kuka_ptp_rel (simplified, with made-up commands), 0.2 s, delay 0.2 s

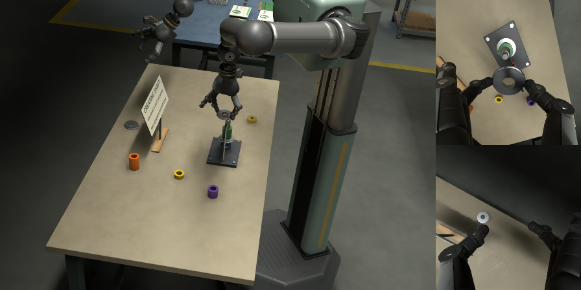R joints 110 67 -118 128 -64 -35 -130, 550 -341 1116, 60 -13 -79, 2 -98 18, 64, tips 0 -42 145, 23 101 131, 0 40 147, -23 101 131. L joints 101 13 -109 122 -70 1 138, 359 18 1042, -2 -1 -100, -49 87 1, 50, tips 0 35 145, 23 -87 141, 0 -33 146, -23 -87 141. Torso joints 878. Base. Camera 1040 1490 2065, -33 -74 -58, -93 36 7

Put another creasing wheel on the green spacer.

R: PTP_REL {A1 0.01, A2 -0.31, A3 0.02, A4 0.00, A5 -0.20, A6 -0.01, A7 0.36}
R: GRIP(63.8)
L: PTP_REL {A1 -0.61, A2 -1.49, A3 0.25, A4 0.36, A5 -0.13, A6 -0.68, A7 1.85}
L: GRIP(35.4)
